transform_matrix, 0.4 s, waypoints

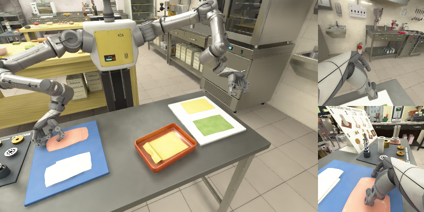R 546 -403 20, 58 10 -81, 10 -99 -5, 24, tips 15 23 122, 17 79 123, 6 47 81, -11 43 71. L 724 456 155, 64 -3 -77, -5 -100 0, 24, tips 15 -23 122, 17 -78 123, 7 -47 80, -11 -43 71. Base. Camera 1183 -170 550, -76 33 -57, 40 91 -1
right matrix: 0.811 0.097 0.577 0.546 0.049 -0.994 0.098 -0.403 0.583 -0.051 -0.811 0.020; gripper: 0.024; thumb: 0.015 0.023 0.122; index: 0.017 0.079 0.123; middle: 0.006 0.047 0.081; ring: -0.011 0.043 0.071
left matrix: 0.767 -0.049 0.640 0.724 -0.035 -0.999 -0.035 0.456 0.641 0.004 -0.768 0.155; gripper: 0.024; thumb: 0.015 -0.023 0.122; index: 0.017 -0.078 0.123; middle: 0.007 -0.047 0.080; ring: -0.011 -0.043 0.071
base: 0.000 0.000 0.000

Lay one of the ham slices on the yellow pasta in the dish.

right matrix: 0.811 0.097 0.576 0.546 0.049 -0.994 0.098 -0.402 0.583 -0.052 -0.811 0.015; index: 0.016 0.079 0.124
left matrix: 0.765 -0.066 0.641 0.722 -0.052 -0.998 -0.040 0.498 0.642 -0.003 -0.767 0.156; thumb: 0.015 -0.023 0.123
